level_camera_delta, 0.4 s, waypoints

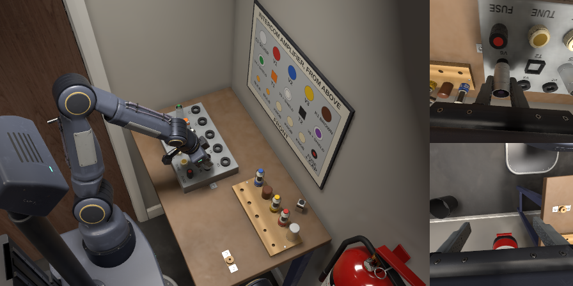R 87 1002 215, 0 100 1, -41 0 91, 110. L -28 1126 780, 40 90 18, -41 0 91, 27. Camera 1224, 0 80 60, 100 0 0

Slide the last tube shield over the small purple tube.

R500500500 L501508501500500500473
